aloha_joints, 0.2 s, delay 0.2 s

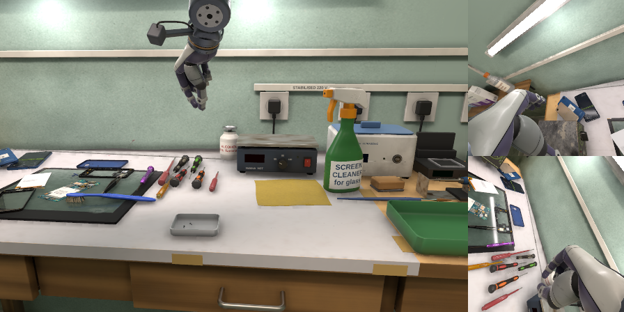R joints 23 127 -57 130 36 -13 53, 372 -500 190, 14 -27 -95, 97 22 8, 2, tips 15 35 123, 16 60 123, 6 43 73, -10 40 65, -21 39 59. L joints 94 7 -67 79 54 -98 62, 624 -37 365, 0 0 -100, -100 0 0, 96, tips 15 12 123, 21 -106 124, 4 -106 125, -13 -107 122, -28 -104 102. Torso joints 662. Base. Camera -316 -272 278, 88 -40 -27, -41 -91 0
[1.636, 0.131, -1.173, 1.372, 0.939, -1.717, 1.077, 1.00, 0.015, 0.012, 0.123, 0.021, -0.106, 0.124, 0.004, -0.106, 0.125, -0.013, -0.107, 0.122, -0.028, -0.104, 0.102, 0.404, 2.212, -0.997, 2.269, 0.634, -0.222, 0.929, 0.02, 0.015, 0.035, 0.123, 0.016, 0.060, 0.123, 0.006, 0.043, 0.073, -0.010, 0.040, 0.065, -0.021, 0.039, 0.059, 0.662, 0.000, 0.000, 0.000]

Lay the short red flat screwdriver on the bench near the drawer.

[1.636, 0.131, -1.173, 1.370, 0.940, -1.716, 1.076, 1.00, 0.015, 0.012, 0.123, 0.021, -0.106, 0.124, 0.004, -0.106, 0.125, -0.013, -0.107, 0.122, -0.028, -0.104, 0.102, 0.099, 2.199, -0.948, 2.059, 0.584, 0.191, 0.831, 0.08, 0.015, 0.031, 0.124, 0.014, 0.063, 0.125, 0.006, 0.044, 0.075, -0.010, 0.040, 0.066, -0.021, 0.039, 0.060, 0.662, 0.000, 0.000, 0.000]
